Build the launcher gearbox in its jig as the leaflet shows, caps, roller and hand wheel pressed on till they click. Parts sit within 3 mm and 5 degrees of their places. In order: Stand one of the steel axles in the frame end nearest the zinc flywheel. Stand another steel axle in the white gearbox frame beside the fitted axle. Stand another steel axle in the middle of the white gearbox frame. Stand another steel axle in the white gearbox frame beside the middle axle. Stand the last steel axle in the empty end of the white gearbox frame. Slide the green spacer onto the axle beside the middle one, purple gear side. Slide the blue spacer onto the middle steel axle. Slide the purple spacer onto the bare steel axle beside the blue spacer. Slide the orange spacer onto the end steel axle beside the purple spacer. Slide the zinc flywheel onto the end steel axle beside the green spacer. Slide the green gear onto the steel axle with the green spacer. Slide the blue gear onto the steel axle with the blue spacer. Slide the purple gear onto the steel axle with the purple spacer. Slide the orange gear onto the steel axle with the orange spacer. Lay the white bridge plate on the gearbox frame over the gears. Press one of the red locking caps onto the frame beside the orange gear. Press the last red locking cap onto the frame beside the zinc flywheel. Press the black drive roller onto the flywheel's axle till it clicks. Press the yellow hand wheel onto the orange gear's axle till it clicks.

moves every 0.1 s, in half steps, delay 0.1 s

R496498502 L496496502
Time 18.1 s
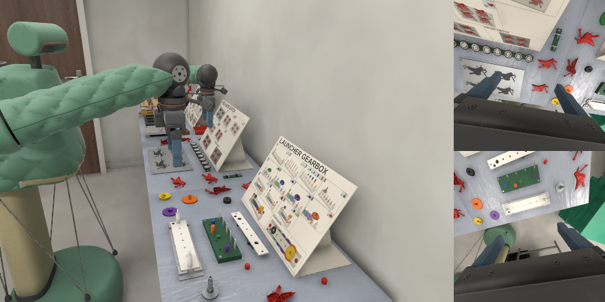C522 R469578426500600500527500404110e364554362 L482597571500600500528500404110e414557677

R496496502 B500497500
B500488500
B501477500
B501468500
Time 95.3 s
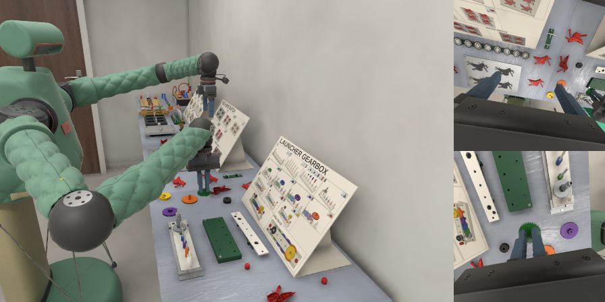C522 R484631472506598484405500469012e431587369 L483584566500600500528500404110e411551667

R441502401
R448506401
R455512402
R469518422
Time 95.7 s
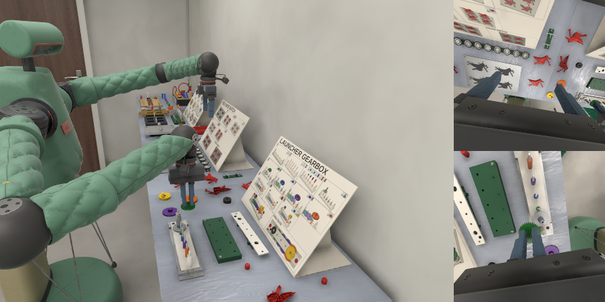C522 R473632451505598483405500470012e410582352 L483584566500600500528500404110e411552668

R480520447
R490514474
hold
hold
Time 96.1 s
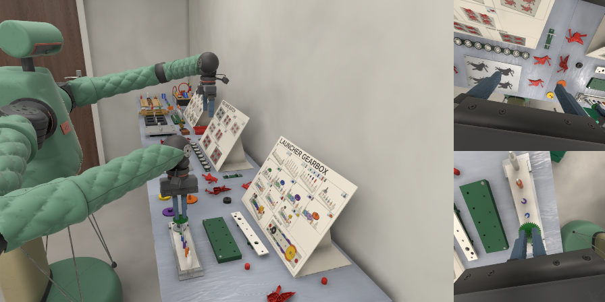C522 R469636441505598483405500470012e397579345 L483584566500600500528500404110e411552668

hold
hold
hold
R498500501
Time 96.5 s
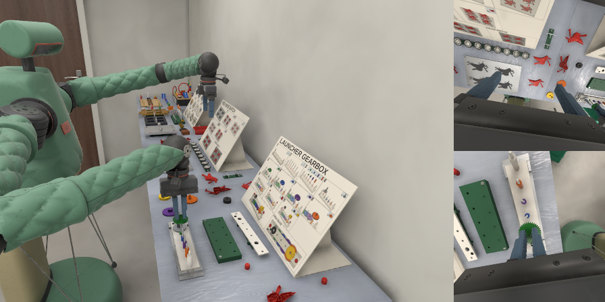C522 R469636441505598483405500470012e396579345 L483584566500600500528500404110e411552668

R499504503
R499512503
R496516502
R496512502
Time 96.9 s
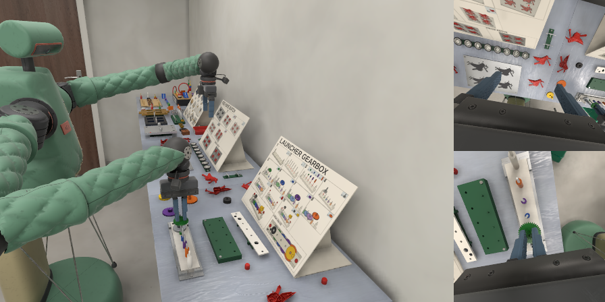C522 R469638441505598483405500470012e397579345 L483584566500600500528500404110e411552668

hold
R498496501
hold
R498498501
R498510501
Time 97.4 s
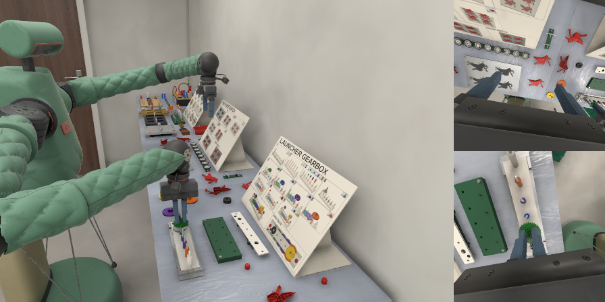C522 R469640441505598483405500470012e397579345 L483584566500600500528500404110e411552668

R498522501
R498530501
R496528502
R496522502
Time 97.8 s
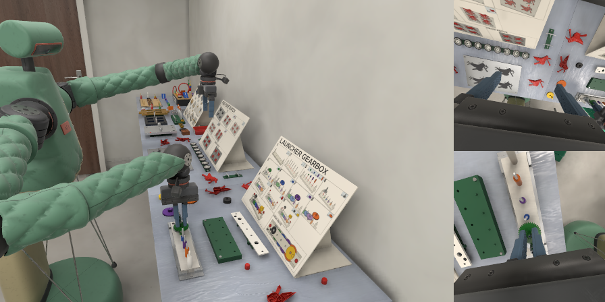C522 R469644441505598483405500470012e397580346 L483584566500600500528500404110e411552668

R498512501
hold
hold
R496498502500500500513
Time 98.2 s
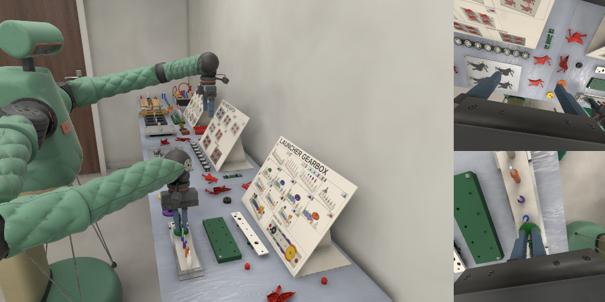C522 R469648441505598483405500470012e397581346 L483584566500600500528500404110e411552668

hold
hold
R498496501
R498492501 L495496504500500500460
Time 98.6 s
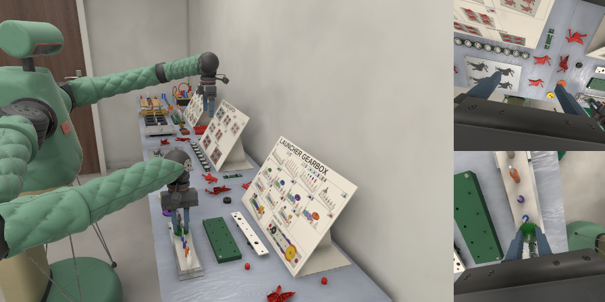C522 R469648441505598483405500470025e397581346 L483584566500600500528500404110e411552668

R498472501 L482492519500500500460
R498448501 L467488537500500500460
R499424498 L446482560500498500460
R500406491 L432476577500496500462
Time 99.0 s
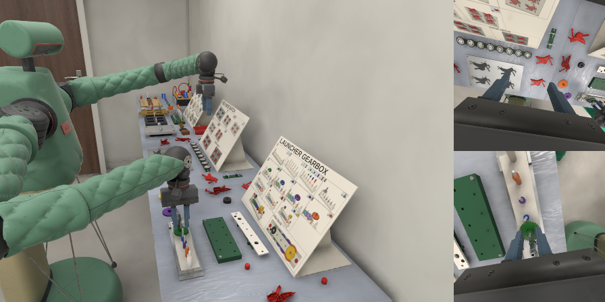C522 R469643441505598483405500470025e397580345 L480583569500600500528501404070e408552671

R505398473 L424474588500494500500e431500571
R511402457 L424474588500492500500e428498568
R518414439 L427476586500490500500e426502565
R523424426 L426476589500490500500e416498567
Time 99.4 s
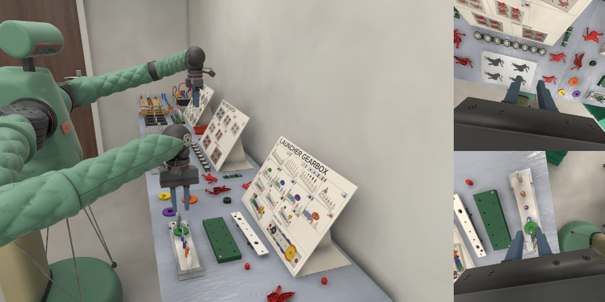C522 R471624436505598483405500470025e393576344 L466579586500600500531500405032e394551686

R523438417 L426478589500490500500e406478563
R526448409 L426476593499488503500e401474559
R526456402 L427476595499488503500e402490556
R527464402 L429480594500488500500e407510552
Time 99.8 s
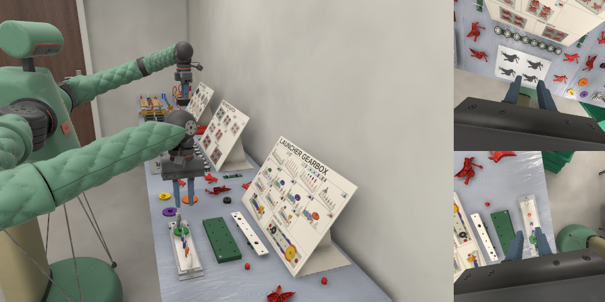C522 R476611420505599484405500470025e384573340 L451574604500600500538500408032e373548699

R530474403 L433482594500488500500e409516546
R531480400 L436484595500488500500e406518543
R529482401 L439484596501490502500e406516539
R527482400 L439484601501490502500e404520535
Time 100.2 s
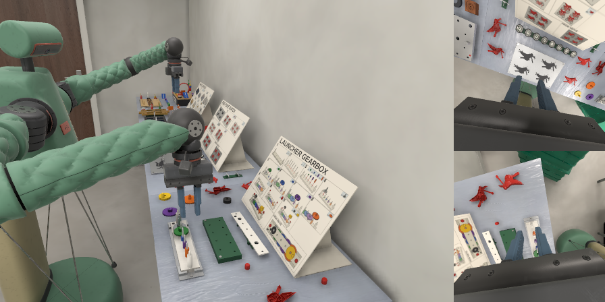C522 R483606399505599484405500470025e376570338 L437571623500600500546499411032e351550710

R522486415 L443486601500490500500e408522529
R518490434e502508499 L445488605500492500500e408524525
R511492466 L450490607500494500500e414524520
R504494489 L455494604501494502500e423524515
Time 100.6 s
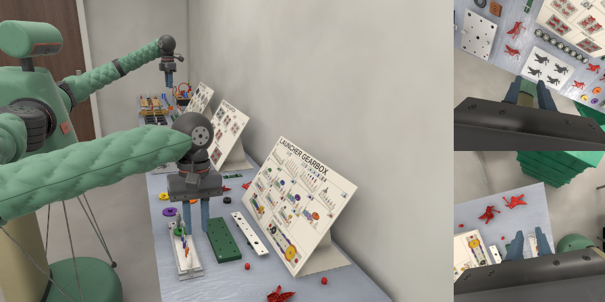C522 R488603381505599484405500470025e372570337 L425568644501600499552499415032e330554717

L466496588e441518510
L478498563
L489496534
hold
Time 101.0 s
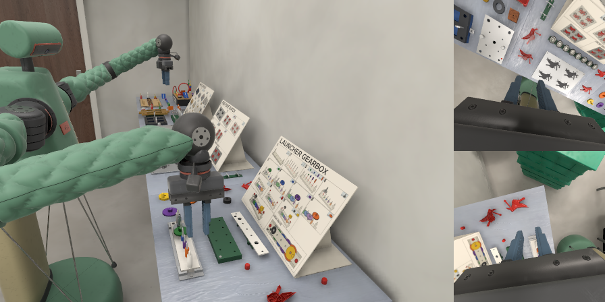C522 R489603379505598483405500470025e373570337 L418568661500600499554500416032e316558719

L496498502
hold
hold
hold
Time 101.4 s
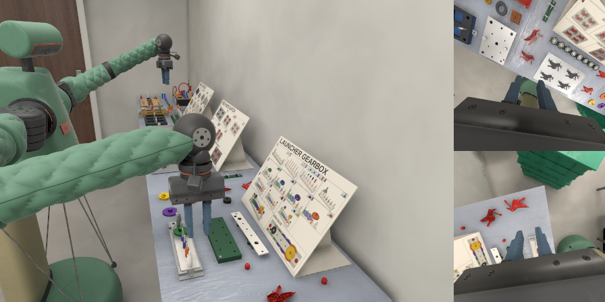C522 R489603379505598483405500470025e373570337 L418567663500600500554500416032e315558719

R495494503
hold
hold
hold
B500496500
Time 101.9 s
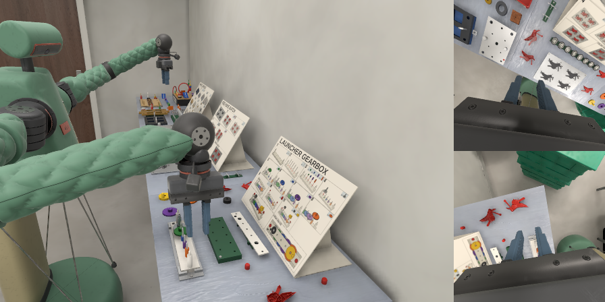C522 R489603380505598483405500470025e372570337 L418567663500600500554500416032e315558719

B501486500
L497498499 B501474500
B501468500
B501473500
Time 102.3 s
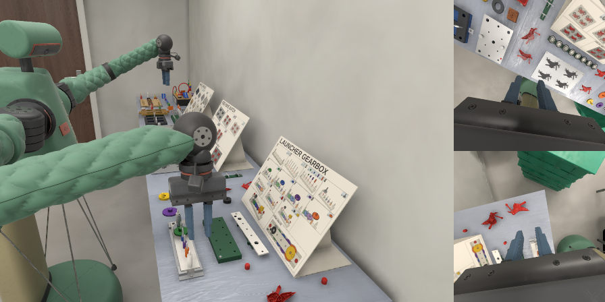C522 R491602374505598483405500470025e374570332 L420568657500600499554500416032e316558714

B501485500
hold
hold
hold
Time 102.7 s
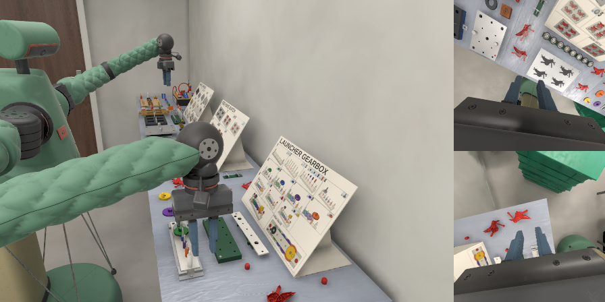C522 R493603367505599484405500470025e377570325 L422567651500600500554500416032e318559707

hold
hold
hold
hold
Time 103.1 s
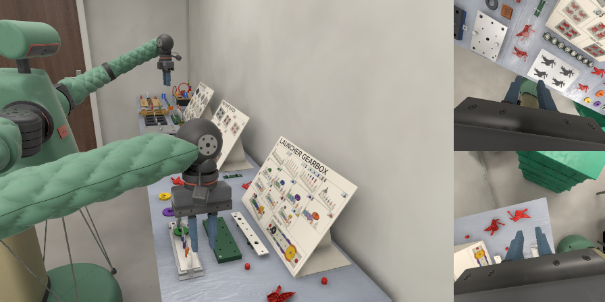C522 R493603368505598483405500470025e376570325 L422568651500600500554500416032e319558707

hold
hold
L512510512500512500500
L532524521500524500500
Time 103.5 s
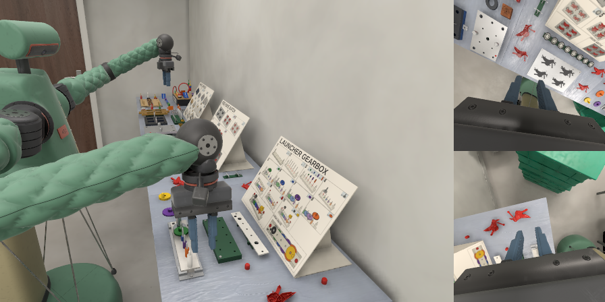C522 R493603368505598483405500470025e376570325 L422568651500600500554500416032e318559707

L553544533500536500500
L564560543500546500500
L569568550499552498500
R496496502 L569570550499554498500
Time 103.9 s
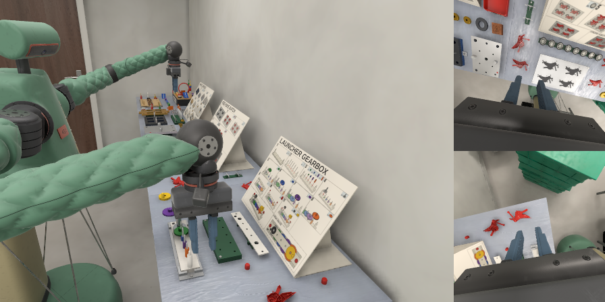C522 R493603368505598483405500470025e377570325 L433578658499600500529500404032e323561707

L570572552501554497500e544516495
L570570547501552497500e546514494
L571570549501554497500e549516493
L571572549502554499500e553516491
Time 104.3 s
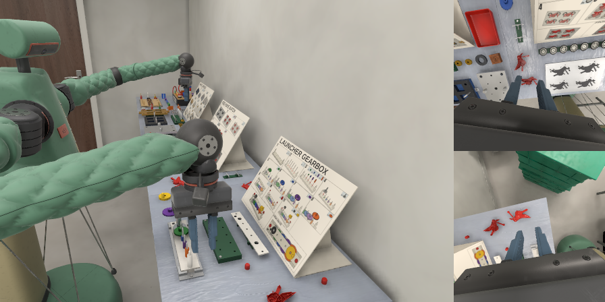C522 R493603368505598483405500470025e376570325 L448592668500600499491499400032e330565707

L571572549502552499500
L571572549499552498500
L569574550499552498500
L568572548501552497500
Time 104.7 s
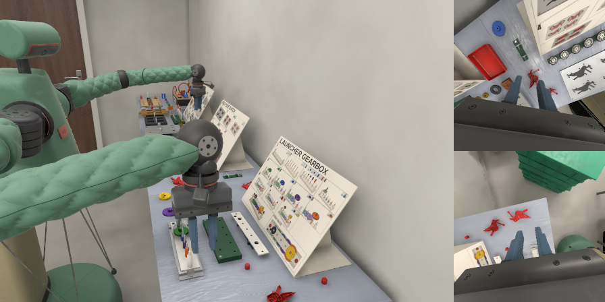C522 R493603367505598483405500470025e376570325 L463608678499600499455499411032e339568705

L570570547501552497500
L570572547501552497500e570520479
L568572548501550497500e570518479
L567572546501550497500
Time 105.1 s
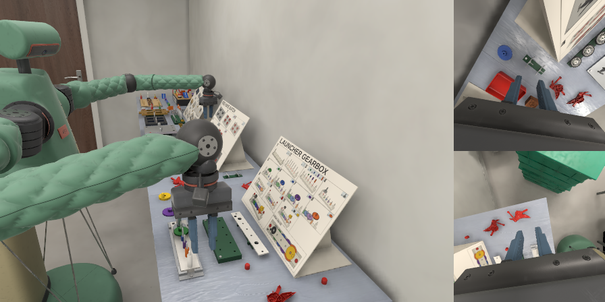C522 R493603368505598483405500470025e376570325 L478623688500600499425499433032e350573702

L565574545502548499500
L564574543502548499500
L551562534499538498500
L533544524499526498500
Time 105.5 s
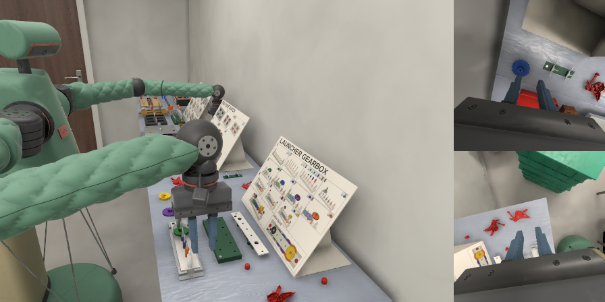C522 R493603368505598483405500470025e376570325 L491639697499600499407499462032e363578698

L515522513
L503506505502504499500
hold
hold
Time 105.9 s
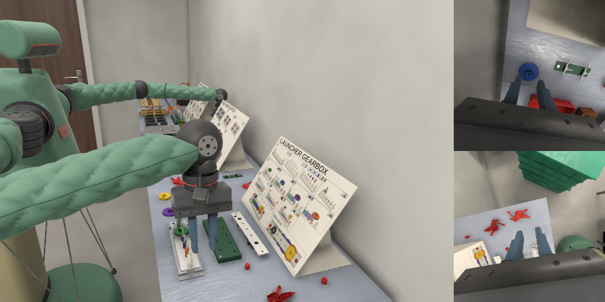C522 R493603368505598483405500470025e376570325 L494644700500600500405499470032e368581695

hold
hold
L500498500
hold
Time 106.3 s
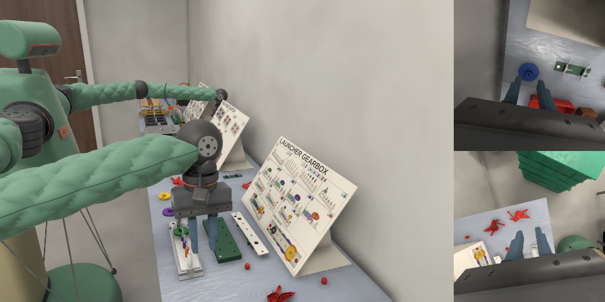C522 R493603367505598483405500470025e376570325 L495644699500600500405500470032e368581695

hold
hold
L500516500
L500534500e516510491
L500544500499500498500
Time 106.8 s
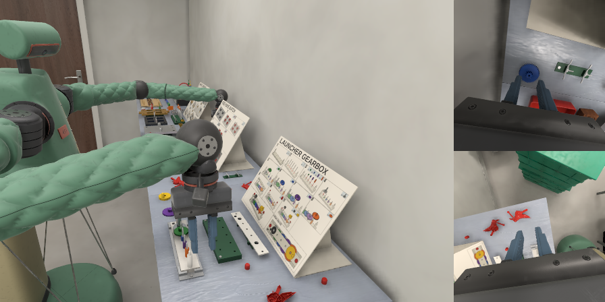C522 R493603367505598483405500470025e376570325 L495646699500600500405500470032e368582695

L498540501
L498528501
L498514501
L498502501
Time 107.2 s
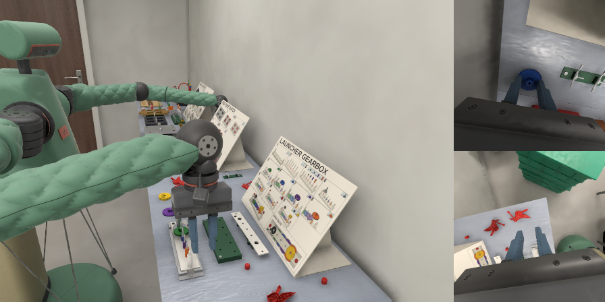C522 R493603368505598483405500470025e376571325 L495653699500600499405500470032e369584695

hold
L496498502500500500468
hold
L498498501
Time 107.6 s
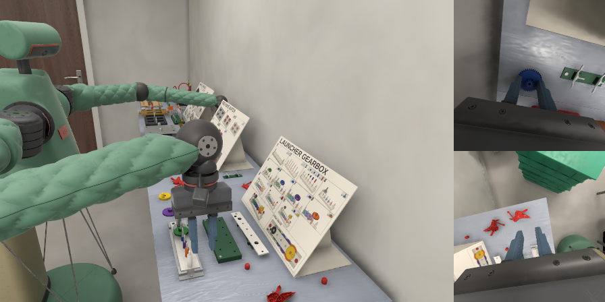C522 R493603367505598483405500470025e376571325 L495654699500600499405500470024e369585695

hold
hold
hold
L496478502
L496458502
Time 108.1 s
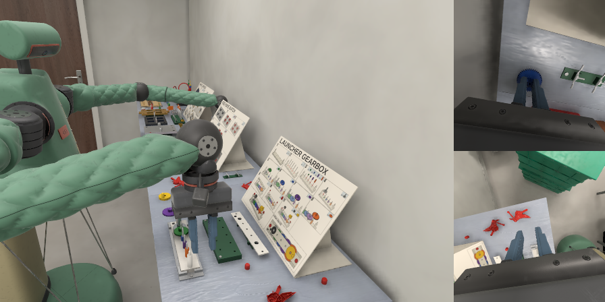C522 R493603368505598483405500470025e376571325 L495654699500600499405500470012e369585695

L498444501
L495438498
L481428491e497472503
L463420482
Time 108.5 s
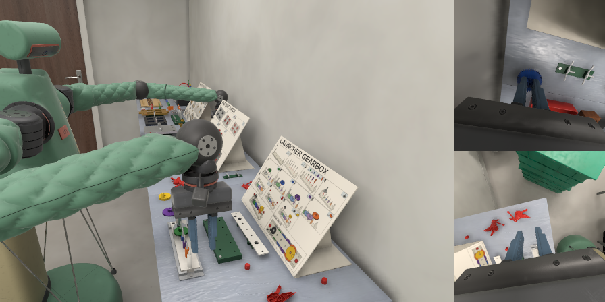C522 R493603367505598483405500470025e376571325 L495644699500600500405500470012e368581695

L439424468
L423432456
L413444450
L413452445e443486520
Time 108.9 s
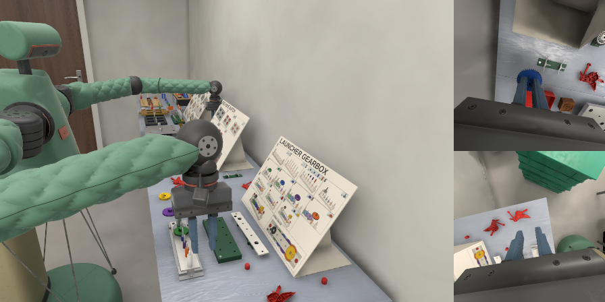C522 R493603368505598483405500470025e376571325 L484629693501600500405501470012e357576700

L413456439e440486519
L414460434e448490515
L415464431e449490513
L416466427
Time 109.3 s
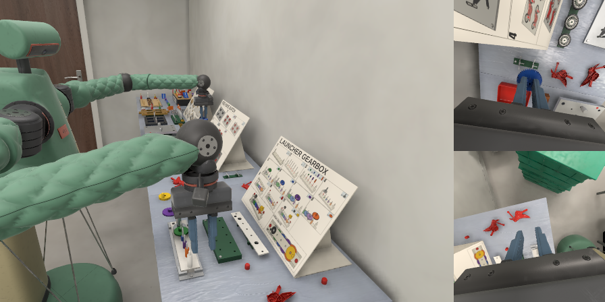C522 R493603367505598483405500470025e376570325 L468620680501600500405501470012e343573704

L423470423
L428470416
L437474410
L444476402
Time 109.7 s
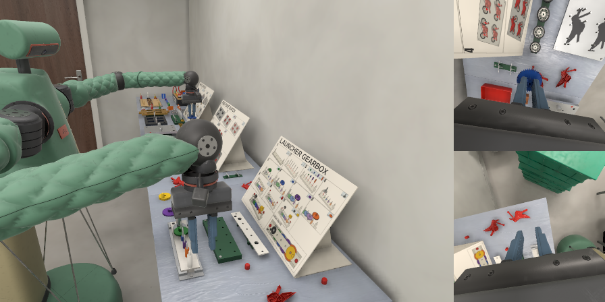C522 R493603367505598483405500470025e376570325 L452614664501600500405501470012e333571706

L454478396
L464480393e532490494
L471484390e548484489
L475486388
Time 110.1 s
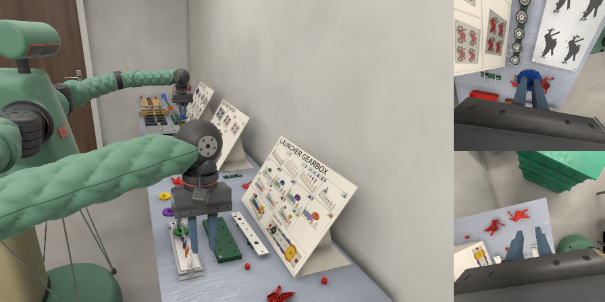C522 R493603367505598483405500470025e376570325 L442609643501600500405501470012e334570706

L478488385
L483488387
L488494387
L491496385e591488469
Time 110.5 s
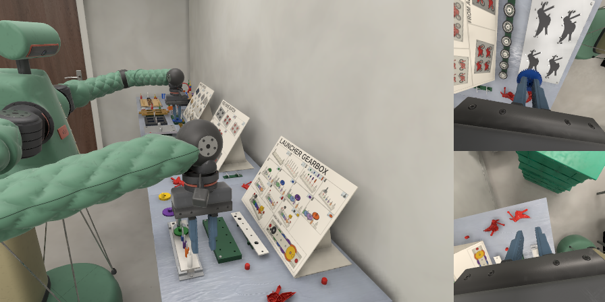C522 R493603367505598483405500470025e376571325 L439607619501600500405501470012e345568704

L496496385e599484461
L498496384e602486458
L499500384e605494452
L500500385e607494444
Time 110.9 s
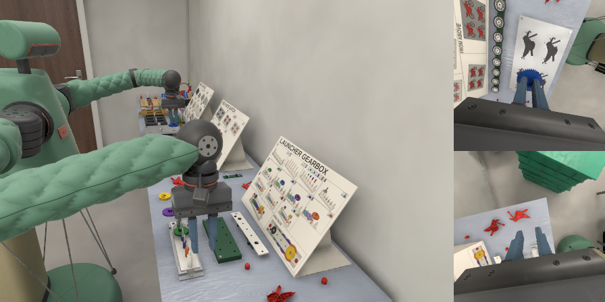C522 R493603367505598483405500470025e376570325 L438607596500600500405500470012e364565697

L504502388e606492438
L505502387
L506504389
L508504388
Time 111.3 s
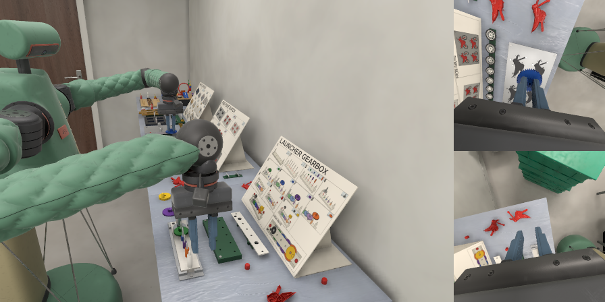C522 R493603367505598483405500470025e376570325 L440607572500600500405500470012e385562685

L511504385e602494411
L513506384e598490407
L514508388
L515508390
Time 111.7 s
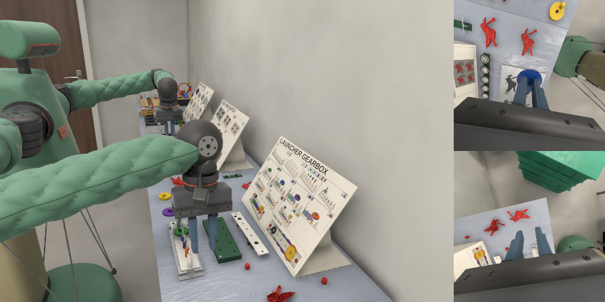C522 R493603367505598483405500470025e376570325 L443609548500600500405500470012e405560668

L517510389
L516510387
L516512387
L520512390e564504389
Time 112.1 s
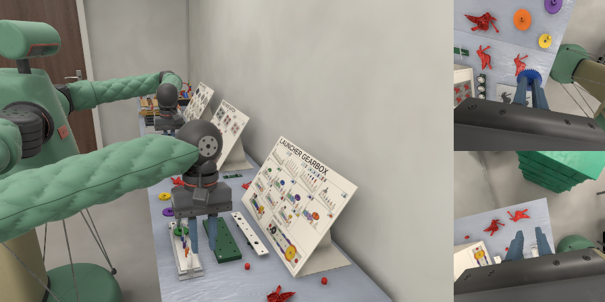C522 R493603367505598483405500470025e376570325 L447611524500600500405500470012e422561648

L521512391e556500388
L522512391
L522514391
L524514390
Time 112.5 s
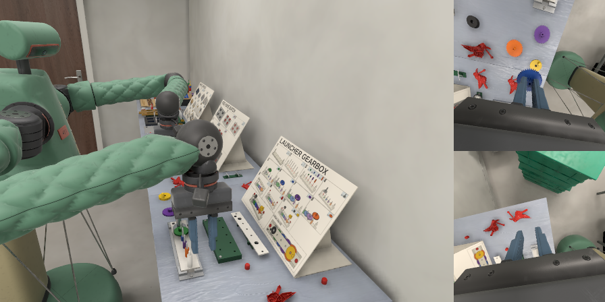C522 R493603367505598483405500470025e376571325 L452615501500600500405500470012e434561626

L525516392
L525518392e532512382
L525518392
L526518393
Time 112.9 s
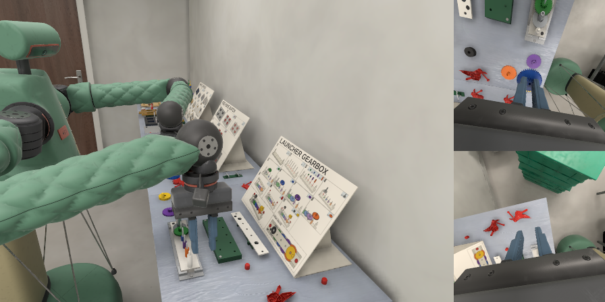C522 R493603367505598483405500470025e376570325 L457619478500600500405500470012e442563604

L527520395
L529520394e511518380
L530522394e506516378
L531524395
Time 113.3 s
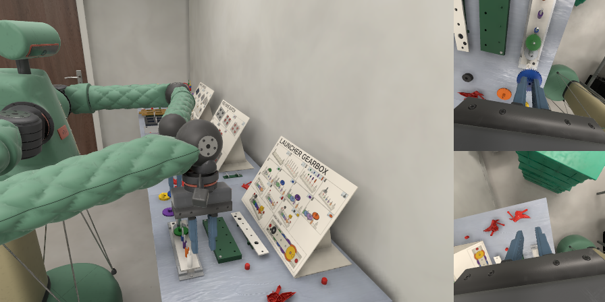C522 R493603367505598483405500470025e376570325 L464623456500600500405500470012e445566581

L531530400
L529532405
L525532425499500498500
L515528451e491520427
